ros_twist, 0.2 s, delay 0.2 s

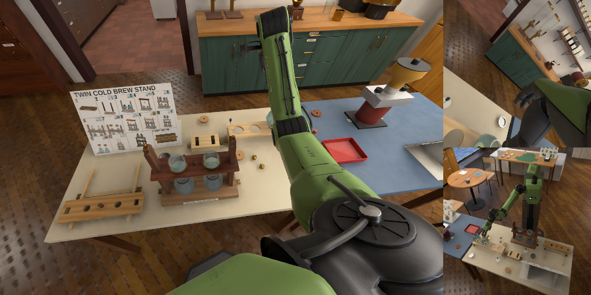R 612 -452 338, -12 -26 -96, 90 -43 0, 70, tips 15 4 124, 24 89 125, 6 89 126, -10 40 66. Base. Head -25 52. Camera 120 -32 685, 56 -26 -79, -42 -91 0

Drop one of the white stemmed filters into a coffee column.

twist: {linear: {x: -0.002, y: -0.002, z: -0.002}, angular: {x: 0.00, y: 0.00, z: 0.00}}
gripper: {position: 0.070}
thumb: {thumb_x: 0.000, thumb_y: 0.000, thumb_z: 0.000}
index: {index_x: 0.000, index_y: 0.000, index_z: 0.000}
middle: {middle_x: 0.000, middle_y: 0.000, middle_z: 0.000}
ring: {ring_x: 0.000, ring_y: 0.000, ring_z: 0.000}
cmd_vel: {linear: {x: 0.060, y: 0.000}, angular: {z: -0.05}}
head: {pan: 0.00, tilt: 0.00}
